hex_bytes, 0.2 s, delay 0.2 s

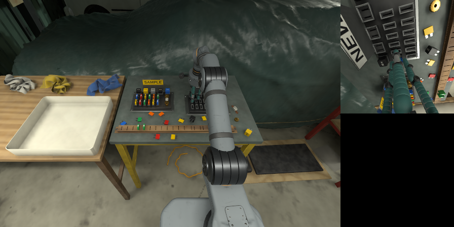R 149 685 733, 1 99 10, 50 8 -86, 34. Base. Head 0 49. Camera 755, 0 75 66, 100 0 0

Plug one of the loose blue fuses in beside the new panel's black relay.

7FB7FE83C800800800CDA800800800800800
